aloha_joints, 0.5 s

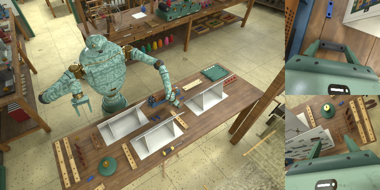R joints 87 65 -53 127 124 -131 -69, 459 -311 346, 45 -8 -89, -15 -99 1, 74. L joints 89 36 -121 57 103 -83 -29, 563 449 29, -4 44 -89, 99 12 1, 80. Torso joints 322. Base. Camera 1287 -265 1279, -60 30 -74, 51 86 -6
[1.558, 0.632, -2.105, 0.993, 1.799, -1.450, -0.509, 0.73, 1.513, 1.136, -0.930, 2.215, 2.161, -2.280, -1.213, 0.67, 0.322, 0.000, 0.000, 0.000]

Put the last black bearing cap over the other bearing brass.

[1.811, 0.958, -2.118, 1.467, 1.790, -1.650, -0.398, 0.64, 1.514, 1.136, -0.931, 2.216, 2.162, -2.281, -1.211, 0.67, 0.322, 0.000, 0.000, 0.000]
